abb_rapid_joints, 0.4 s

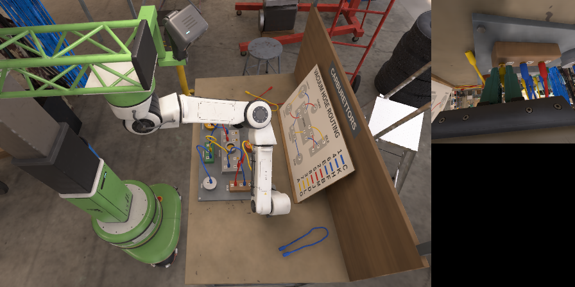R joints -14 77 132 95 92 94 -20, 703 -32 69, -28 67 -69, -92 -38 0, 12. Torso joints 562. Base. Camera 591 -494 1125, -5 55 -84, 100 0 -7
MoveAbsJ [-13.7,77.3,131.9,94.8,92.0,94.2,-19.8], vmax, fine, tool0;
g_MoveTo 12.0;
Set_torso [562.3];
Set_base [0.0,0.0,0.0];

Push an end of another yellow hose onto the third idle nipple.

MoveAbsJ [-13.0,75.6,132.8,92.4,93.2,92.8,-19.1], vmax, fine, tool0;
g_MoveTo 0.2;
Set_torso [561.4];
